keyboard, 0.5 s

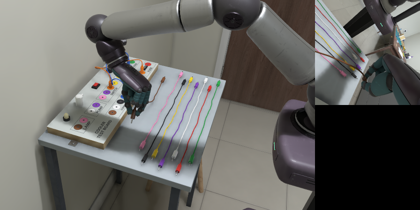R -26 579 716, -8 96 -28, 96 0 -27, 0, tips 15 36 124, 16 57 125, 6 45 63, -10 43 56, -22 41 52. Base. Camera 1534, 4 61 79, 100 -7 0

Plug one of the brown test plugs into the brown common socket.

> a3 r6 w27 i21 q28 j2 thumb 0 1 -1 little -1 0 -2
